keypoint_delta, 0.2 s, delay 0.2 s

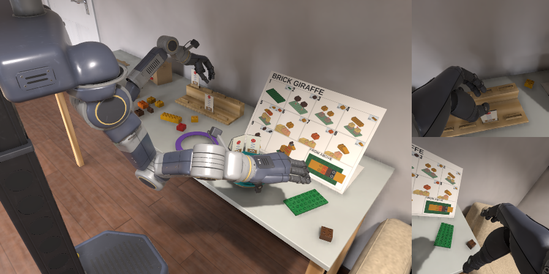R 190 511 537, 41 87 27, 88 -45 12, 96, tips 15 -12 123, 21 106 124, 4 106 125, -13 107 122, -28 104 102. L 18 529 1182, 45 88 -15, -50 10 -86, 20, tips 15 -30 124, 24 -64 125, 6 -64 125, -10 -40 66, -21 -39 59. Camera 710, 1 58 82, 100 -1 0

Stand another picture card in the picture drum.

R500500500 L464500600494501496494502484t500500500i500500500m500500500r500500500l500500500
